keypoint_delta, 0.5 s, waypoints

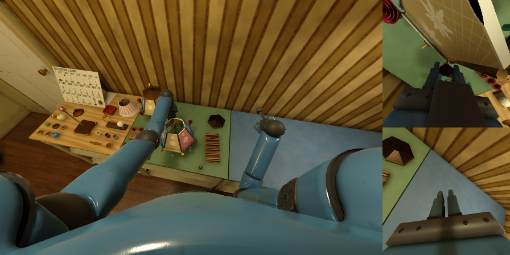R 402 609 416, 28 74 62, 75 -57 33, 13. L -144 751 557, 0 100 1, -88 0 -48, 33. Base. Camera 884, 0 84 54, 100 0 0

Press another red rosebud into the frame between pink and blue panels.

R500500500 L500485499493499497506499505 B500500500
